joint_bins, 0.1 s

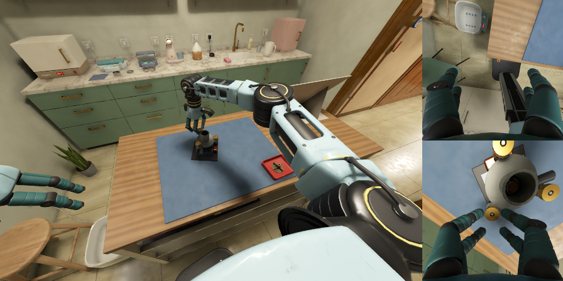R joints 93 26 -103 53 -81 82 79, 615 -223 116, 0 0 -100, -60 80 0, 27, tips 19 -22 131, 19 22 131, -19 20 130, -19 -20 130. L joints 132 62 -105 125 -62 98 -28, 352 213 296, 0 0 -100, 0 -100 0, 112, tips 19 66 131, 19 -66 131, -19 -66 131, -19 66 131. Torso joints 739. Base. Head -28 47. Camera 125 -37 579, 60 -33 -73, -47 -88 0

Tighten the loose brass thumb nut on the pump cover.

128 128 128 128 128 128 124 64 128 128 128 128 128 128 128 129 128 128 128 128 128 128 128 128 128 128 128 255 128 128 128 128 128 128 128 128 128 128 128 128 128 128 128 128 128 128
